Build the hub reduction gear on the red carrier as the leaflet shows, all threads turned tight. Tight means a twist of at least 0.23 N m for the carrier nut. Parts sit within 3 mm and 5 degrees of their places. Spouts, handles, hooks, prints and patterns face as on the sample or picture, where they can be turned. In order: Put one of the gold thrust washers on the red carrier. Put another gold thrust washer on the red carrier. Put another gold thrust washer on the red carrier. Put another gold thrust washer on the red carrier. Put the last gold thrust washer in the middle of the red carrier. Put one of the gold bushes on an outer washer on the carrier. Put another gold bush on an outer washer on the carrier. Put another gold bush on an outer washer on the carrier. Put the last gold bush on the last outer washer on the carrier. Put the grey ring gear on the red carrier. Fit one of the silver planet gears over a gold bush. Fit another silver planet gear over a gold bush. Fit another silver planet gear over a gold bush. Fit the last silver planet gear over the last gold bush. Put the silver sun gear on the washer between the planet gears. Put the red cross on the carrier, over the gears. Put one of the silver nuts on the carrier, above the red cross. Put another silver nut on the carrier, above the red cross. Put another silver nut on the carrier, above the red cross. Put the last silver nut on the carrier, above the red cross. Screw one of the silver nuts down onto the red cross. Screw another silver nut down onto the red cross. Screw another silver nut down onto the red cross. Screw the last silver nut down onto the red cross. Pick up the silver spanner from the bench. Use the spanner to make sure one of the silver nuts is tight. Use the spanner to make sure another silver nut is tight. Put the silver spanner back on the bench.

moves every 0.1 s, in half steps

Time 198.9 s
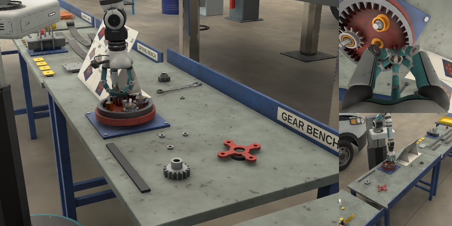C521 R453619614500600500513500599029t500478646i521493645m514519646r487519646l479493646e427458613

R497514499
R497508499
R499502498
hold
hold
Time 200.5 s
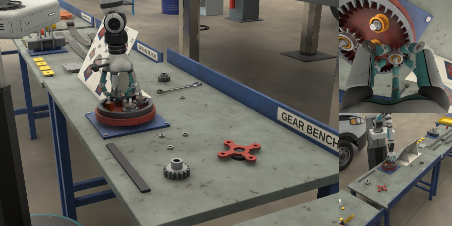C521 R453622614500600500513500599053t500466646i532490646m520527646r480529646l468490646e429460613

Rm503504501r498502501
R497496499m503503500
R498484501t500499500m503503501
R500470500m501501500
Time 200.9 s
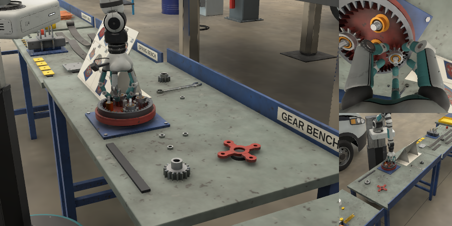C521 R453621614500600500513500599060t500463647i535489647m523531647r477531647l465489647e428459613

R508448502m499499500
R519434506
R534438511
R545454516
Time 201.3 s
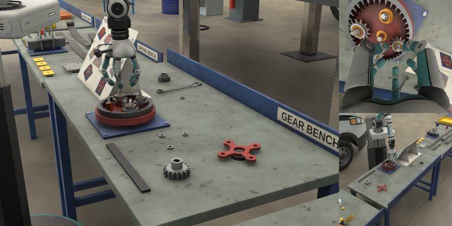C521 R458609616500600500513500599060t500463647i535489647m522531647r478531647l465489647e420451614

R560474522
R569492526
R581506531
R588514536
